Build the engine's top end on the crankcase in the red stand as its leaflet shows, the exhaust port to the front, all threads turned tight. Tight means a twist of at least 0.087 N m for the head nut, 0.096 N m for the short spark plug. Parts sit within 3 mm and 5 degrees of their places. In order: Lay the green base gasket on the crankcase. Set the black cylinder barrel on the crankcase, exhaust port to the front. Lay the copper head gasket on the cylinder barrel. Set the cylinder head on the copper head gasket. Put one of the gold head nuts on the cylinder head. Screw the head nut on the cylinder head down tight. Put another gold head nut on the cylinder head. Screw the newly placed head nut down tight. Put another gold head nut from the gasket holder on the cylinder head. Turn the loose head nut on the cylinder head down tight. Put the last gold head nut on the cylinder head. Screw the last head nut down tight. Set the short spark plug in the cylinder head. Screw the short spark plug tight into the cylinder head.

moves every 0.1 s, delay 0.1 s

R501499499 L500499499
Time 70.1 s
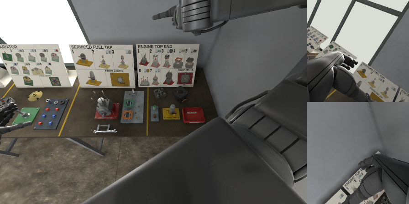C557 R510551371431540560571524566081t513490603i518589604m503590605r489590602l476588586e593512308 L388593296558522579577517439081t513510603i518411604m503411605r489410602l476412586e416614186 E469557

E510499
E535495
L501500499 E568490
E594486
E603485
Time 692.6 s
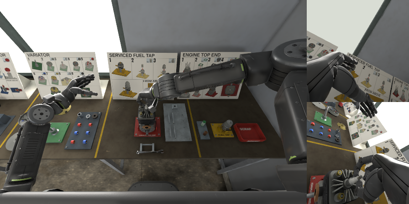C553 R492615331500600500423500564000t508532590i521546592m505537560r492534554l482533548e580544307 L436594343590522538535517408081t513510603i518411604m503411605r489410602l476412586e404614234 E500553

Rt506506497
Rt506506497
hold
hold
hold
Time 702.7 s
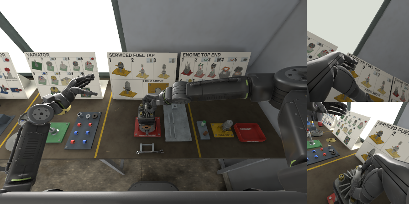C553 R491622330458587472445500584005t515527590i515551592m505537559r492534553l482533548e590558302 L436594343590522538535517408081t513510603i518411604m503411605r489410602l476412586e404614234 E500553

Ri505477483m500500497r500500498l500500498
R500500498500501500500r500500498l500500498
R500500498500506500500
R501500497500511500500m500500498r500500498l500500498
R501500497500516500500
R501500497500518500500
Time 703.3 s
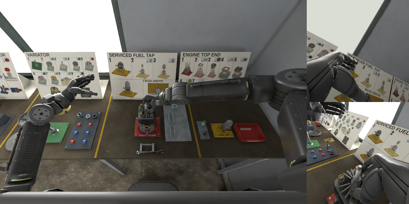C553 R492622330457587475450500587004t515527591i515551592m506537555r492534549l482534544e592562301 L436594343590522538535517408081t513510603i518411604m503411605r489410602l476412586e404614234 E500553

R501501497500520500500m500501498r500501499l500501499
R501501497500520500500
R501501497500520500500
R500500497500520500500r499501499l500501499e493517499
R500500497500521500500
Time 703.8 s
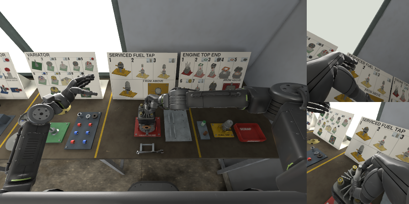C553 R492622331452587487474500596005t515527591i515551592m506538552r492534548l482535543e592570299 L436594343590522538535517408081t513510603i518411604m503411605r489410602l476412586e404614234 E500553

R500500497500520501500
R501500498500515501500
hold
Ri505476481r500501499
hold
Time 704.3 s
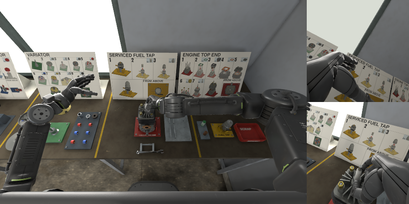C553 R492622331450587496493500600005t513528590i515551593m506538552r491535547l482535543e590574299 L436594343590522538535517408081t513510603i518411604m503411605r489410602l476412586e404614234 E500553

hold
hold
R501501498500504500500
R501501498500508500500
R501501498500512500500
R501501498500514500500
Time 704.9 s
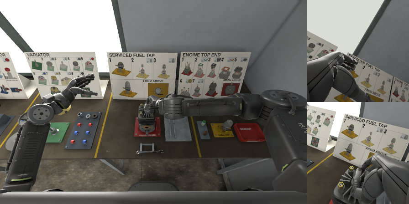C553 R492622331450586498497500600004t513528590i516551593m506538552r491536547l482535542e589575299 L436594343590522538535517408081t513510603i518411604m503411605r489410602l476412586e404614234 E500553

R501501498500514500500
R500501498500514500500e488507504
R501501498500510500500
hold
hold
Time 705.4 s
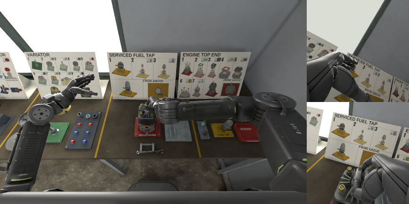C553 R492621331450586507514500599004t513528590i516551593m506538552r491536547l482535542e585578300 L436594343590522538535517408081t513510603i518411604m503411605r489410602l476412586e404614234 E500553

hold
R501501499
R501501499500501500500t506521486
hold
hold
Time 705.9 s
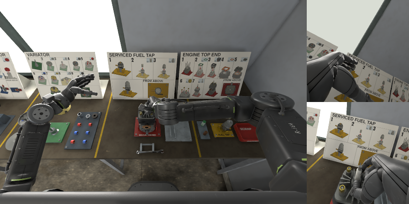C553 R492621331450587508516500599005t513528590i516551593m506538552r491536547l482535542e585578300 L436594343590522538535517408081t513510603i518411604m503411605r489410602l476412586e404614234 E500553

R501499499500500500500
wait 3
Rt505519489i504479484
Rt502509496i501490495
Rt500499500i500501500
hold
Rt500498500i500502500
Rt500497500i500502500
Rt500495500i500505500
Rt500493501i499508499m500499504r500500501l500499501
Rt501495500i499506499m500498506r500498505l500498504
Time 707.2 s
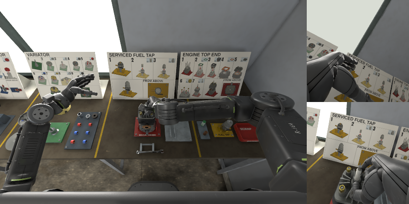C553 R492621331451587508516500599012t513523590i515556593m506538553r491536547l482535542e585578300 L436594343590522538535517408081t513510603i518411604m503411605r489410602l476412586e403614234 E500553

Ri499502499m500499507r500499504l501497504
Rm500500505r500499506l501499505
Rm500501504
Rr500499504
Rr500500502l500500502
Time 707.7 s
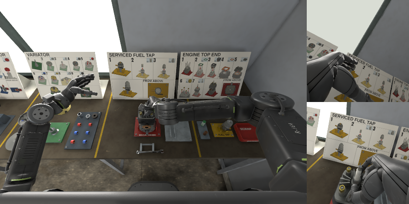C553 R492621331451587508516500599017t514519590i514560592m506537561r492534554l482533548e585578300 L436594343590522538535517408081t513510603i518411604m503411605r489410602l476412586e403614234 E500553

Rr500500501
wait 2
R501500499500493500500
R501501500500485500500
R501501500500478500500
R501500500500475500500
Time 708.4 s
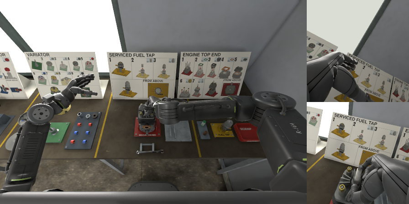C553 R492622331450587505510500599017t514519590i514560592m506537562r492534555l482533550e586577300 L436594343590522538535517408081t513510603i518411604m503411605r489410602l476412586e404614234 E500553

R501499500500474500500e514480499
R501499500500474501500
R501499500500473501500
R500500500500473501500
R500500501500473500500
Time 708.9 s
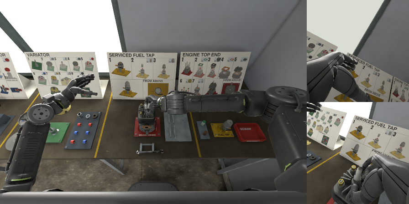C553 R491622330452587489477500597017t514519590i514560592m506537562r492534555l482533550e591570299 L436594343590522538535517408081t513510603i518411604m503411605r489410602l476412586e403614234 E500553

R500500501499473500500r500500501
R500500501499474500500e489458513
R500500501499474501500
R501499503500475501500e482463513
R501499504501475501500t497500500
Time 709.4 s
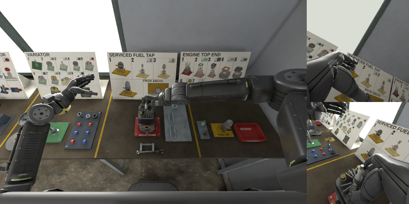C553 R491622330459587471444501583017t516519590i514560592m506537562r492534556l482533550e590557303 L436594343590522538535517408081t513510603i518411604m503411605r489410602l476412586e404614234 E500553

R501499503501474501500
R500499501500473501500t496500501
R499499498500472501500
R499499497499473501500t499500500
R499499497499480501500t501500499i499501500
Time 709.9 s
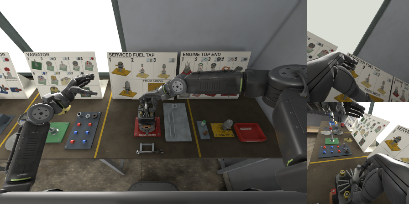C553 R492621331471587460420500560017t513519591i514559591m506537562r492534556l482533550e587559304 L436593343590522538535517408081t513510603i518411604m503411605r489410602l476412586e403614234 E500553

R499499497
Rt501500500
Rt501502500i500497500
Rt501505500i501495500
hold
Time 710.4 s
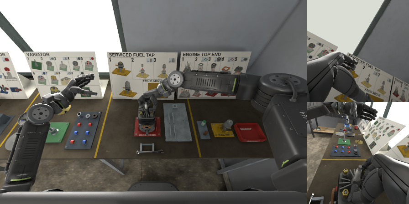C553 R492621330478586455411500545016t514519590i514559591m506537562r492534556l482533550e585564304 L436593343590522538535517408081t513510603i518411604m503411605r489410602l476412586e403614234 E500553

Ri501495500
Ri500495500
Rt500501500i500495500
Rt500502500i500495500
Rt500503500i500501500
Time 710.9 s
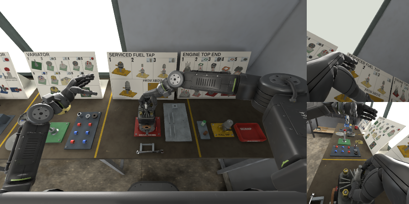C553 R492621330478586455411500545007t514525590i515551592m506537562r492534556l482533550e585564304 L436593343590522538535517408081t513510603i518411604m503411605r489410602l476412586e403614234 E500553

Rt500499500i500499499
Rt501508496i502490494m500500499r500500498l500500499
Rt502517491i504482489m500500497l500500498
Rt503523487i505478484r500500497l501500498
Rt503522487m500500497l501500498
Rt503523486i505477483m500500497r500500498l501500498
Rr500500498
Rm500500497r500500498l500500498
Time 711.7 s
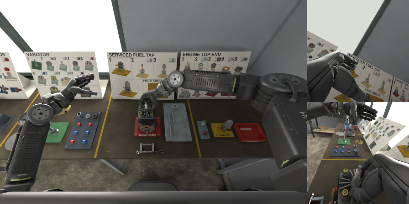C553 R492621330478586455411500545005t515527590i515551592m506537557r492533552l483533547e584564304 L436593343590522538535517408081t513510603i518411604m503411605r489410602l476412586e403614234 E500553

R501500498501501500500
R501500498501506500500i505477482m500500498r500500498l500500498
R501500498500511500500m500500498r500500498
R501501498500516500500e507484499
R501501498500518500500
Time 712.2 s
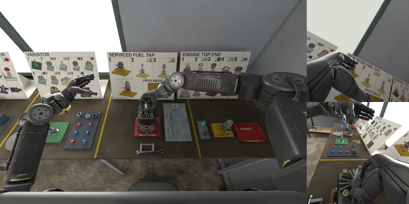C553 R492621330474587458415500553005t514527590i515551593m506537554r492533549l482533544e586562304 L436593343590522538535517408081t513510603i518411604m503411605r489410602l476412586e403614234 E500553

R502501498500520500500m500501499r500501499l500501499
R502501499500520500500
R502501499500520500500e498468503
R502501499500519500500
R502501499499514501500i505477481r500501499l500501499
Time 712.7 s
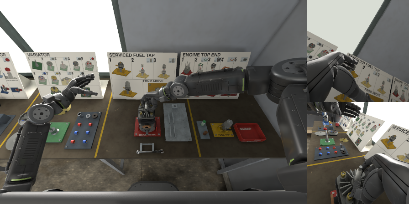C553 R492621331465587465429500571005t512527590i516551593m506538553r492534548l482534544e587554305 L436594343590522538535517408081t513510603i518411604m503411605r489410602l476412586e404614234 E500553

hold
hold
hold
Rt506521487r499501499
hold
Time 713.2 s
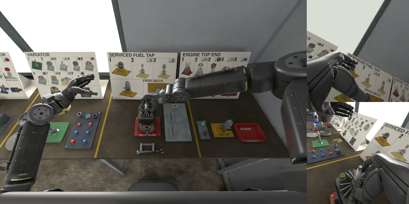C553 R492621330461586468436500577005t512527590i516551593m506538553r491536547l482535543e586549305 L436594343590522538535517408081t513510603i518411604m503411605r489410602l476412586e404614234 E500553

R501500499500500500500
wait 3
R501499498500500500500
hold
hold
Rt507521487
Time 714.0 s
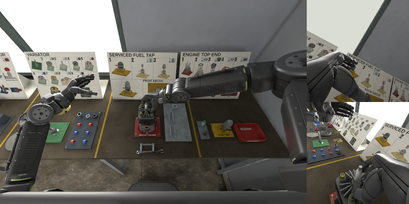C553 R491621330461586467436500576005t512527590i515551593m506538553r491536547l482535543e586549305 L436594343590522538535517408081t513510603i518411604m503411605r489410602l476412586e404614234 E500553

Rt507521488i505477482
Rt504511495i502487492
Rt500499500i500499500
Ri500501500
Rt500498500i500502500
Rt500497500i500502499
Rt500496500i500503499
Rt500492502i499509499m500499504r500498502l500499501
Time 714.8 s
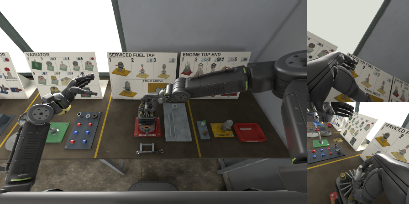C553 R491621330461586467436500577008t512525590i515554593m506538553r491536547l482535543e586549305 L436593343590522538535517408081t513510603i518411604m503411605r489410602l476412586e403614234 E500553

Rt502495500i499507499m500500505r500499505l500498505
R500500499t502497500i499503499m500500505r500499504l500499503
Rm500500505l500500502
Rr500500502l501500501
Rm500499503
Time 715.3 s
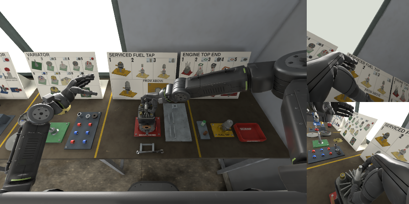C553 R491621330461586467436500577018t514519590i514560591m506537559r491534551l481534546e586549305 L436593343590522538535517408081t513510603i518411604m503411605r489410602l476412586e403614234 E500553

Rl500500501
Rr500500502l500500501
Rl500500501
Rr500500502l500500501
Rl500500501
Rr500500501l500500501
hold
R501500499500498500500l501500501e500500500
R501501500501494499500e500506501
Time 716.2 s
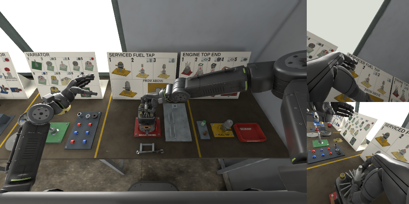C553 R491621330461586467436500577017t514519590i514560591m506536562r491534555l481533549e586549305 L436593343590522538535517408081t513510603i518411604m503411605r489410602l476412586e403614234 E500553

R501501500501489499500
R500501500500486499500
R500500499500487500500
R500500498500491501500
hold
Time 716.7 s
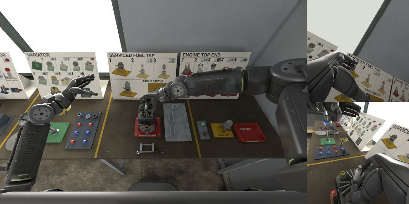C553 R492622331467587463425501566017t514519590i514560591m506536562r491534555l482533550e587555304 L436594343590522538535517408081t513510603i518411604m503411605r489410602l476412586e404614234 E500553

hold
Rt500505500i500495500
hold
Rt501504500i501495500
Rt501502500i501495500
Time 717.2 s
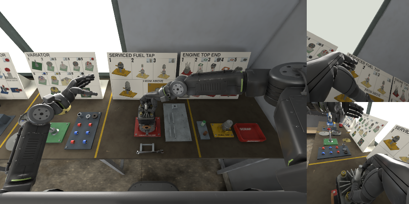C553 R491622330468587462424500565011t514523590i514556591m506536562r491534555l482533550e587556304 L436594343590522538535517408081t513510603i518411604m503411605r489410602l476412586e404614234 E500553

hold
Rt500502500i500495500
R501499499t500503500i499500500
Rt500503500i500501500
Rt500499500i500499500
Rt501508496i502489495m500500499r500500499l500500499
Rt502517490i504481488m500500497r500500497l500500498
Rt503522486i505478483
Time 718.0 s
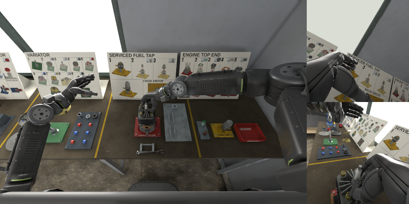C553 R492622330467587462424500565005t515526590i515551592m506536561r491534555l482533549e587556304 L436594343590522538535517408081t513510603i518411604m503411605r489410602l476412586e404614234 E500553

Ri505479484m500500497l501500498
Rt503523486i505477483m500500497r500500498l501501498
Rr500500498
Rm500500497r500500498l500500498
R500500498500503500500
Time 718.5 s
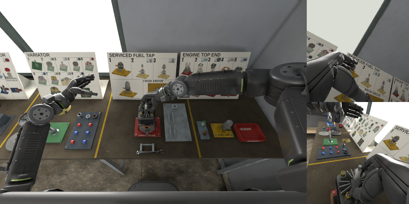C553 R492622330467587462424500565004t515527591i515551592m506537557r492534551l482534546e587556304 L436594343590522538535517408081t513510603i518411604m503411605r489410602l476412586e404614234 E500553

R501500498500508500500m500500498r500500498l500500498
R501500498500513500500
R501500497500515500500m500501498r500501498e495480503
R501501497499516500500
R501501497499517500500
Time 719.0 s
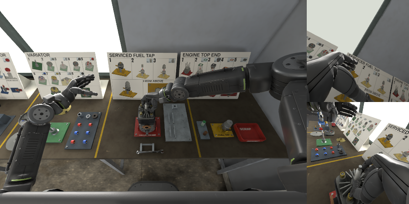C553 R492622331463587467434500575005t513527590i516551593m506537553r492535548l482534544e586550305 L436594343590522538535517408081t513510603i518411604m503411605r489410602l476412586e404614234 E500553

R501501497500518500500
R501501498500518500500
R501501498501515500500
R501501499i505476480r500501499l500501499
R501501499500506500500
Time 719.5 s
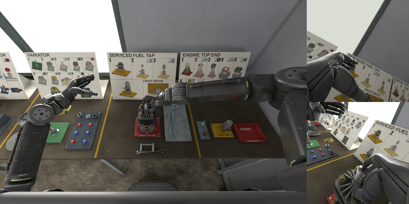C553 R491622330457587475449500586004t511528590i516552594m506538553r492535548l482534544e590558302 L436594343590522538535517408081t513510603i518411604m503411605r489410602l476412586e404614234 E500553

hold
hold
hold
R501500499500500500500t508521487i505476479
hold
hold
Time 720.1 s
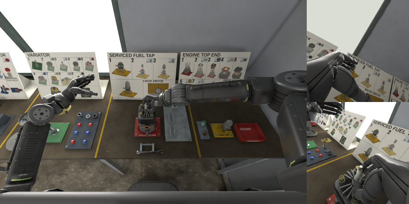C553 R491622330456587476452500587005t511528590i516552594m506538553r492536547l482535543e591560302 L436594343590522538535517408081t513510603i518411604m503411605r489410602l476412586e404614234 E500553

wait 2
R501499499500500500500
hold
Rt509521488
hold
Rt507515493i503482487
Rt502504499i501495498
Rt500499500i500501500
Rt500498500i500502500
Rt500497500i500502500
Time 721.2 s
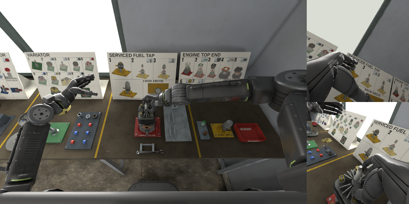C553 R491622330457587475451500587006t511527590i516553594m506538553r492536547l482535543e591560302 L436594343590522538535517408081t513510603i518411604m503411605r489410602l476412586e404614234 E500553

Rt500497500i500502500
Rt500493500i499508498m500499502r500500501l500500501
Rt501494501i498507498m500500505r500499504l501498502
Rt502496500i498504498m500500505r500499503l500498504
Rt503498500m500500505r500499505l500499503
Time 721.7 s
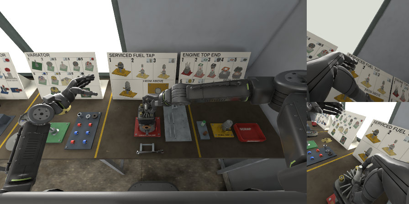C553 R491622330457587475451500587017t512520590i514561592m506537557r492535550l482533545e591560302 L436594343590522538535517408081t513510603i518411604m503411605r489410602l476412586e404614234 E500553

Rt502499500m500500504r500499504
Rm500499504r500499504l500500501
Rr500500502l500500501
Rl500500501
Rr500500501l500500501
Rl500500501
Ri500499500l501500502
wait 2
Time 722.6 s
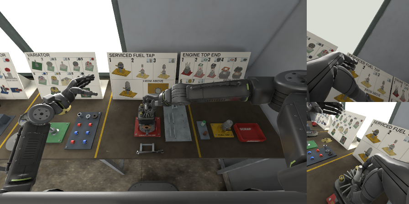C553 R491622330457587475451500587017t514519590i514560592m506536562r492534556l482533549e591560302 L436594343590522538535517408081t513510603i518411604m503411605r489410602l476412586e404614234 E500553

R504490501500501500500t500496501i500504500
R508480503t499494501i499506500
R511468505
R513461504500501500500t500498500i500502500
R520456501501501500500t500495500i500505500e518464489
R527455498503500500500t499490506i499511507e524466483
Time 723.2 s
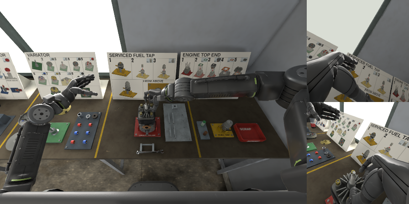C553 R495613332456587476452500588025t513513591i513565592m506536562r492534556l482533550e595552300 L436594343590522538535517408081t513510603i518411604m503411605r489410602l476412586e404614234 E500553

R529466494509499500500t499491506e528478479
R528481491515498499500
R531495487521498499500
R536502484524498499500t500499501
R541505482525498499500
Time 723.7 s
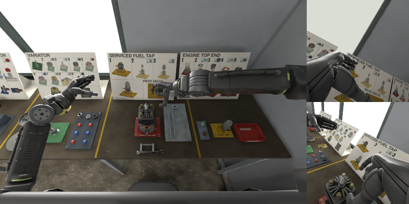C553 R504603331457589487452489587040t512504597i512576598m506536562r492534556l482533550e604548293 L436594343590522538535517408081t513510603i518411604m503411605r489410602l476412586e404614234 E500553

R545507481526498499500
R546508480526498498500
R546509480526498498500
R545508480525498499500
R545509481525498499500
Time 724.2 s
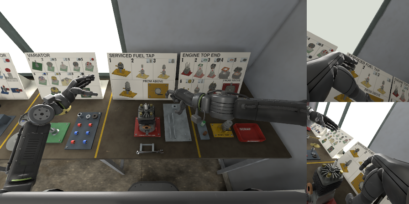C553 R522606325458589520449459576041t512503598i512576599m506536562r492534556l482533550e622560269 L436594343590522538535517408081t513510603i518411604m503411605r489410602l476412586e403614234 E500553

R545509481525498499500
R545510481525498498500
R544510481524498497500
R543511481523497497500
R542511482523497497500
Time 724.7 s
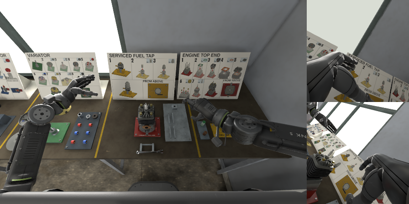C553 R538608320459579545448439560041t512503598i512576599m506536562r492534556l482533550e628562250 L436594343590522538535517408081t513510603i518411604m503411605r489410602l476412586e403614234 E500553

R542511481524496498500
R540510481523496498500
R537509481522496499500
R528507485517496499500
R517504490
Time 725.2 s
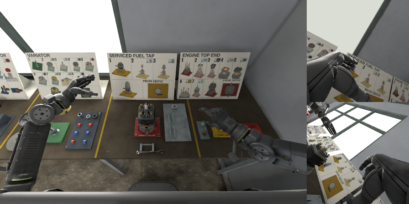C553 R555612314459562567444425535041t512503598i512576599m506536562r492534556l482533550e630555239 L436594343590522538535517408081t513510603i518411604m503411605r489410602l476412586e403614234 E500553

hold
hold
R500499499501500500500
hold
hold
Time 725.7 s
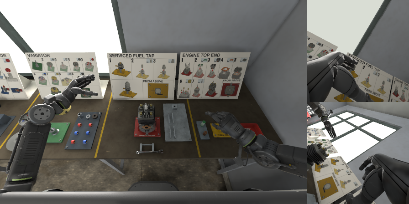C553 R558613312458558570443423529041t512503598i512576599m506536562r492534556l482533550e630555239 L436594343590522538535517408081t513510603i518411604m503411605r489410602l476412586e403614234 E500553

hold
hold
hold
hold
hold
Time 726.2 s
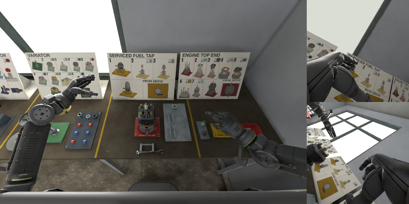C553 R558613313458557570443423529041t512503598i512576599m506536562r492534556l482533550e630555239 L436594343590522538535517408081t513510603i518411604m503411605r489410602l476412586e403614234 E500553

hold
